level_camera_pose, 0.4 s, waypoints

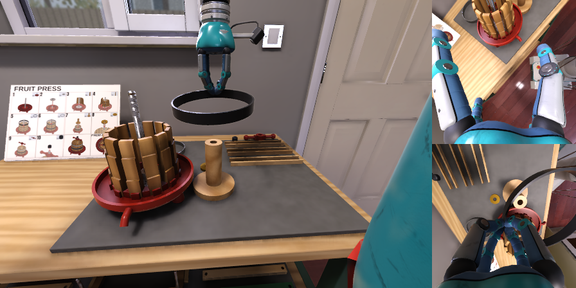R -2 39 405, 0 100 0, -77 0 -64, 0, tips 0 -6 121, 6 0 122, 0 7 122, -7 0 122. L -326 29 101, 30 80 52, 95 -27 -13, 126, tips 0 73 123, 96 0 108, 0 -73 123, -96 0 109. Base. Head -46 24. Camera 299, 0 41 91, 100 0 0
R500510351500600500423500436000t500500500i500500500m500500500r500500500 L418507275530580552595473487126t500500500i500500500m500500500r500500500 B500500500 E500500

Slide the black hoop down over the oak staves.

R476492353499600499407499463000t500527478i464500465m498462459r537500460 L428519290538565566591486461126
